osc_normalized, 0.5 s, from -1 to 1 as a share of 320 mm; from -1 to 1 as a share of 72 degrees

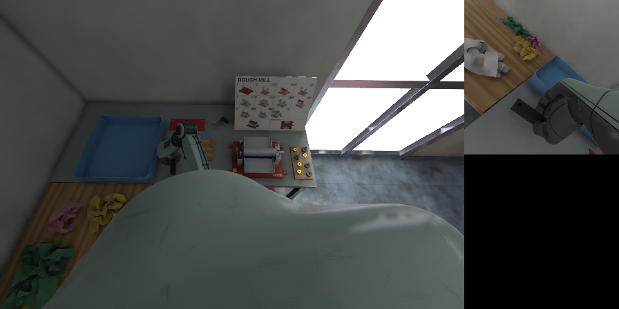R 561 135 860, 0 1 -100, 23 97 1, 17, tips 20 38 148, 30 74 150, 8 74 149, -13 48 73. Base. Camera 90 -21 1699, 43 -16 -89, -34 -94 0

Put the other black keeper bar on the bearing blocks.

[-0.112, -0.327, 0.172, -0.004, 0.002, -0.531, 0.95, 0.000, 0.000, 0.000, -0.001, -0.003, 0.000, 0.000, 0.000, 0.000, 0.000, 0.007, -0.014, 0.000, 0.000, 0.000]
